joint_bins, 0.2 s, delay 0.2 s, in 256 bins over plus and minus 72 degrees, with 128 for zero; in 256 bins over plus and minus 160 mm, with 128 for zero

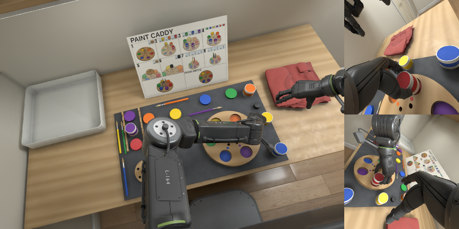R joints 24 74 -35 117 90 -55 -31, 427 -267 214, 0 0 -100, 50 87 0, 81, tips 13 -11 103, 20 89 104, 5 90 105, -9 34 56, -18 32 50. L joints 71 2 -113 92 32 -48 67, 406 -156 87, 0 0 -100, -64 77 0, 41, tips 13 -11 105, 20 -65 105, 6 -65 105, -9 -35 47, -18 -35 43. Torso joints 791. Base. Camera 195 154 894, 40 0 -91, -22 -97 -9

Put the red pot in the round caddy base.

128 128 128 128 128 128 128 255 128 128 128 128 128 128 128 128 128 128 128 128 128 128 128 128 128 128 127 129 129 127 84 128 128 128 128 128 128 128 128 128 128 128 128 128 128 128 128 128 128 128
